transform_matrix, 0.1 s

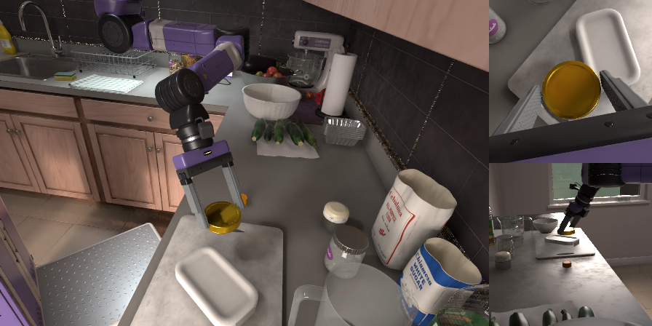R 261 -668 110, 5 -55 -84, -100 -9 0, 84. Camera 11 -1025 509, 55 65 -53, 79 -61 7
matrix: 0.071 -0.996 0.048 0.261 -0.834 -0.086 -0.545 -0.668 0.547 -0.001 -0.837 0.110; gripper: 0.084

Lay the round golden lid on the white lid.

matrix: 0.070 -0.996 0.048 0.228 -0.829 -0.085 -0.553 -0.711 0.555 -0.001 -0.832 0.104; gripper: 0.074
